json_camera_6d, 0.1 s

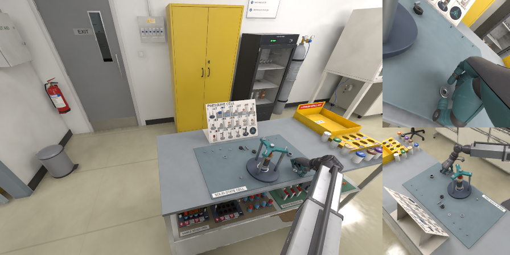R 647 270 922, 0 80 60, -9 -60 79, 14, tips 17 24 104, 17 71 105, 7 36 87, -8 31 78, -18 32 70. Base. Camera 757, 0 -82 -57
{"arm": {"position": [0.647, 0.270, 0.922], "rotation": [-0.996, 0.056, -0.075, -0.093, -0.601, 0.794], "gripper": 0.014, "thumb": [0.017, 0.024, 0.104], "index": [0.017, 0.071, 0.105], "middle": [0.007, 0.036, 0.087], "ring": [-0.008, 0.031, 0.078], "little": [-0.018, 0.032, 0.070]}, "base": [0.000, 0.000, 0.000]}

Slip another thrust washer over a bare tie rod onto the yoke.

{"arm": {"position": [0.646, 0.274, 0.925], "rotation": [-0.996, 0.057, -0.075, -0.094, -0.601, 0.794], "gripper": 0.014, "thumb": [0.017, 0.024, 0.104], "index": [0.017, 0.071, 0.105], "middle": [0.007, 0.036, 0.087], "ring": [-0.008, 0.031, 0.077], "little": [-0.018, 0.032, 0.071]}, "base": [0.000, 0.000, 0.000]}
